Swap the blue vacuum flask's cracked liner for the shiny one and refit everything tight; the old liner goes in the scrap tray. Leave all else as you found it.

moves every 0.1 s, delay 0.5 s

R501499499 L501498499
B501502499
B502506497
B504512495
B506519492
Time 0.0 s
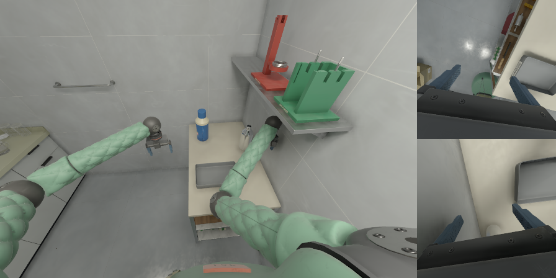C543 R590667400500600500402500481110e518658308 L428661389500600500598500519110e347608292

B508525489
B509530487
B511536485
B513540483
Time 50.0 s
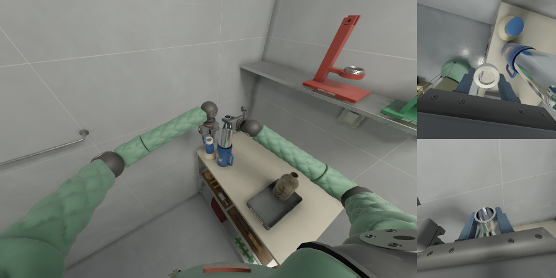C543 R527625427449529581585500553040e646635297 L501644398500600500584500554050e398612328

R499539498
R499531498
R499523498
R500514498
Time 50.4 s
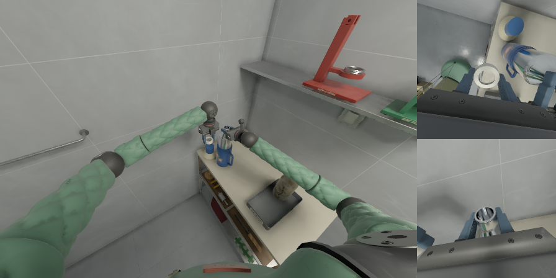C543 R527647427449529581585500553040e641644290 L501644398500600500584500554050e398612328

R499506498
R499501498
hold
hold
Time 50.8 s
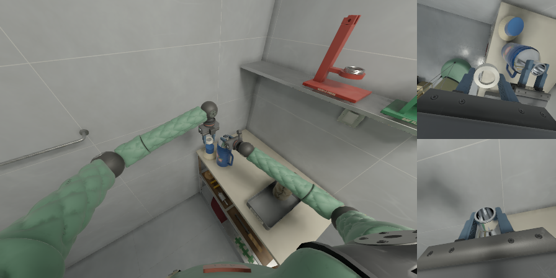C543 R527664427449529581585500553040e638649286 L501644398500600500584500554050e398612328

R499499499500500500522
hold
hold
hold
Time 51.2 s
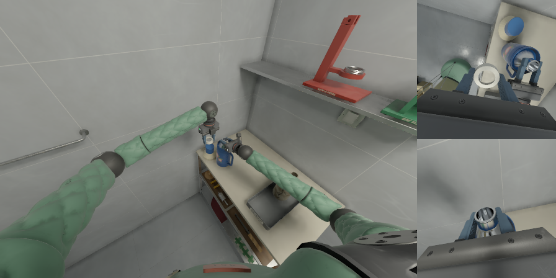C543 R527667427449529581585500553040e637650286 L501644398500600500584500554050e398612328

R503496492 L503500504500498500500
R510491480e510497489 L509504513500494500500
R519489469e519494479 L516508523500489500500
R524489461e526489473 L522511531501486500500
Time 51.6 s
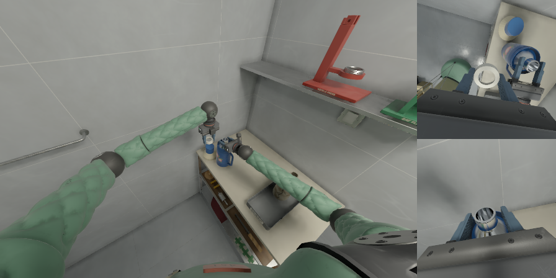C543 R527668427449529581585500553062e637650286 L501644398500600500584500554050e398612328

R525497457499500499500e527487469 L524513536501484500500
R523511460498499499500e521490470 L523513535501484500500
R520523466498499498500e516492474 L521513533501485500500
R515528474498500498500 L517511528501488500500
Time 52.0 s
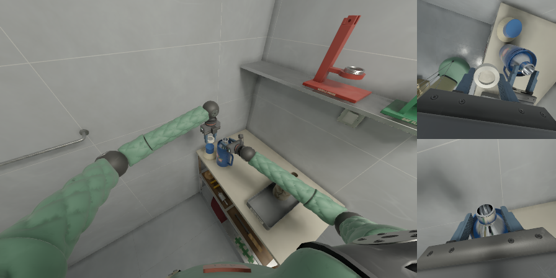C543 R532665420450529581585500553062e643649279 L505647404500600499579500561050e405612330

R510525481498500498500 L512507522501491500500
R507521485498499499500 L509505516501493500500
R505512490 L506502510501495500500
R502505494 L503500504
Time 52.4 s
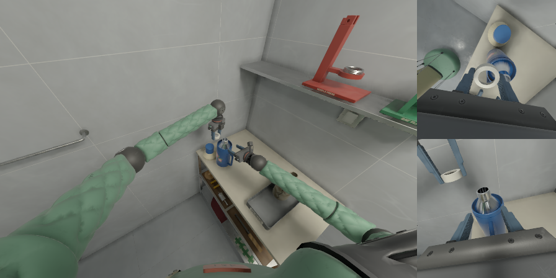C543 R542670403449532580585500553062e652644264 L515653420500600499563501578050e421611335

hold
R499499498
hold
L500498499
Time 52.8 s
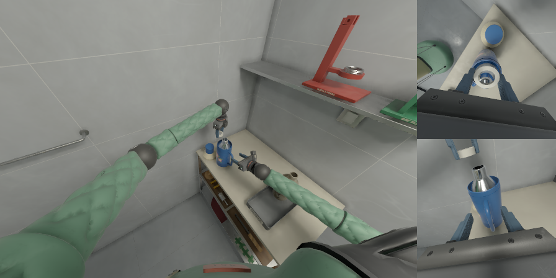C543 R546679397449535579584500554062e655643257 L520657428500600499553501585050e431609337

hold
R497500502 L505499496500499500500
R493502508500500499500 L512500490
R490504513 L518502486500499499500
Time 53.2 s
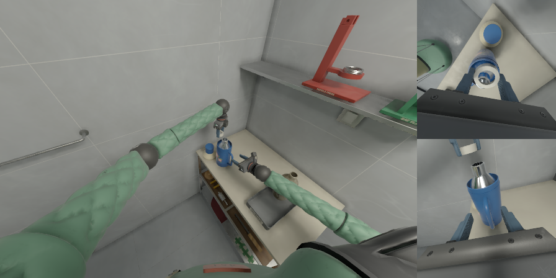C543 R546680396449535579584500554062e655643257 L520657429500600500553500585050e432609337

R488505516 L519504486
R488506516e487507523 L514508489
R489505514e488506521 L507512493
R491504511e491504518 L501514496
